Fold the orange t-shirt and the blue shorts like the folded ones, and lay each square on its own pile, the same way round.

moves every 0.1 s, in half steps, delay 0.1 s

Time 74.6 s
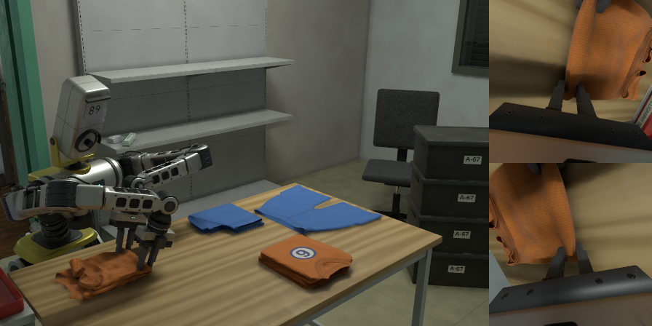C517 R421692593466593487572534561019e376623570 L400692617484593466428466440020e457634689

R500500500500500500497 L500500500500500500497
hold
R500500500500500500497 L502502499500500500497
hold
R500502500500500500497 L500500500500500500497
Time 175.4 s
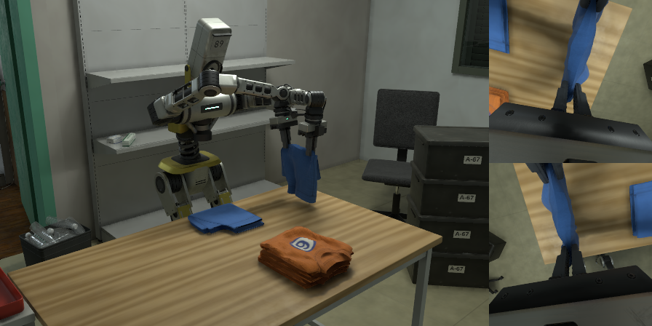C517 R542638743515597483423500436007e466571732 L562638719496600504577500564012e542594785

R500482500e502472499 L500480500e505474502
R500492500 L500492500
hold
hold
hold
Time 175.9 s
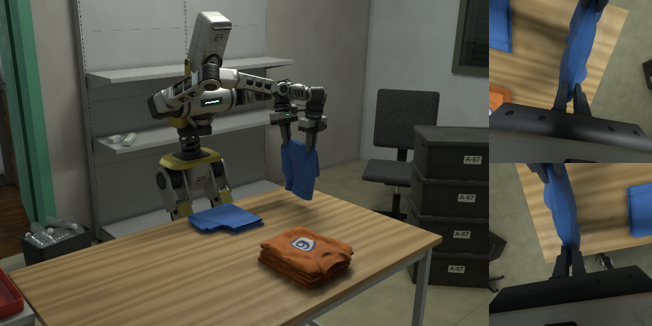C517 R542636743515597483423500436007e466568732 L562636719496600504577500564012e542590785

hold
hold
hold
hold
hold
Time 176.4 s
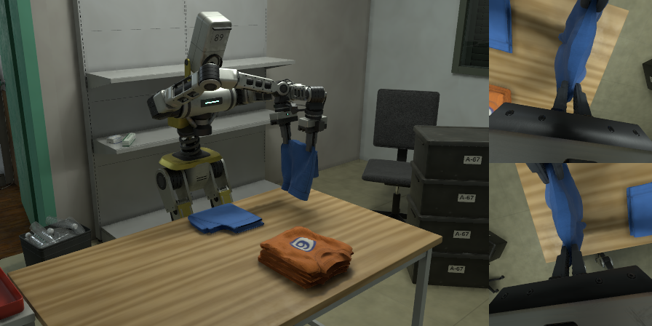C517 R542635743515597483423500436007e466567732 L561636719496600504577500564012e542590785

hold
hold
hold
hold
hold
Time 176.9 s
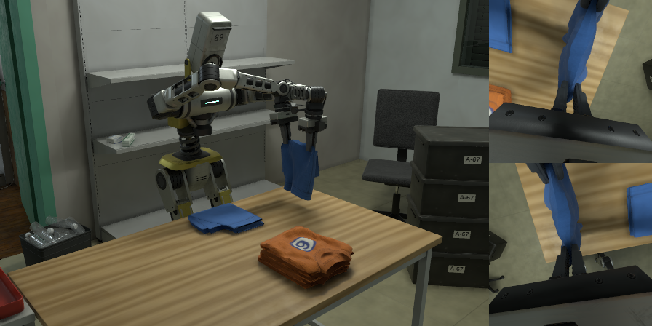C517 R542635743515597483423500436007e466567732 L561636719496600504577500564012e542590785

hold
hold
hold
hold
hold
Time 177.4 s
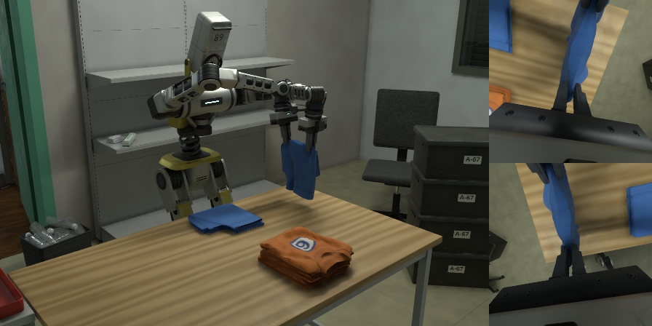C517 R542635743515597483423500436007e466567732 L561636719496600504577500564012e542590785

hold
hold
hold
hold
hold
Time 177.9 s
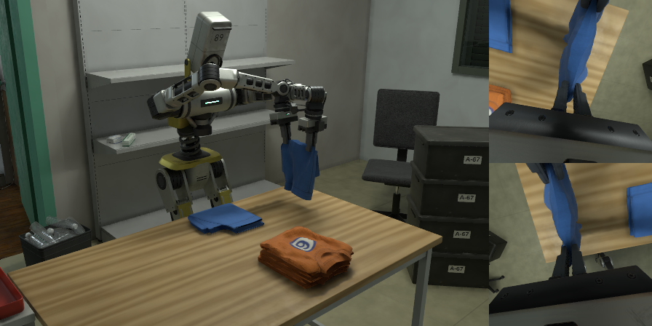C517 R542635743515597483423500436007e466567732 L561636719496600504577500564012e542590785

hold
hold
hold
hold
hold
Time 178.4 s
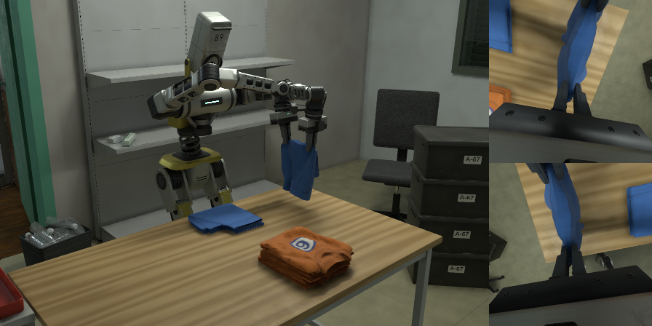C517 R542635743515597483423500436007e466567732 L561636719496600504577500564012e542590785

hold
hold
hold
hold
hold
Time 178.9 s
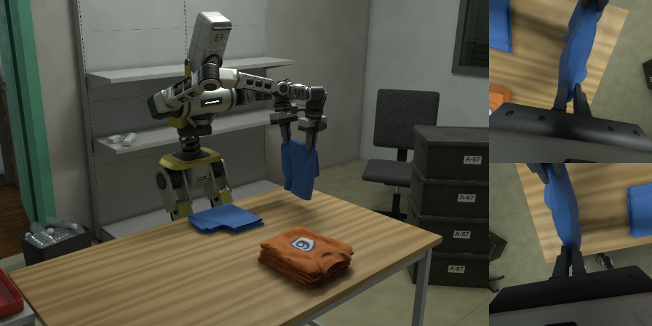C517 R542635743515597483423500436007e466567732 L561636719496600504577500564012e542590785

hold
B500500497
B500500486
B500500470
R497500499 B500500453
